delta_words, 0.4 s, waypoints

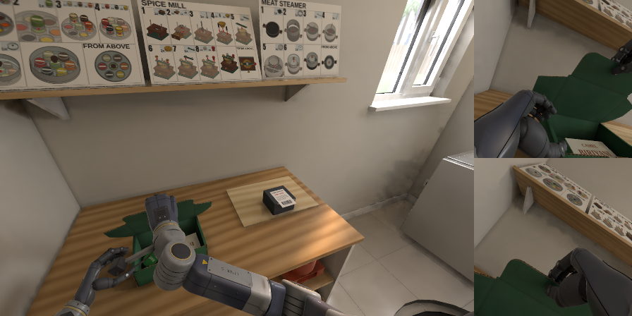R -252 409 417, -40 63 66, -27 -77 58, 0, tips 15 39 124, 21 53 125, 4 54 125, -13 54 121, -28 55 110. L -350 568 355, 61 35 71, 57 44 -70, 49, tips 15 -15 124, 21 -80 125, 4 -79 126, -12 -80 122, -27 -82 109. Base. Camera 673, 0 48 88, 100 0 0

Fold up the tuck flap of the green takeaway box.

R left 5 down 13 away 12 tipaway 13 tipleft 7t501513495i499495498m500498499r500498499l501496499 L left 1 down 6 tipleft 1 open 10t485510498r500501500l500500500 B500500500
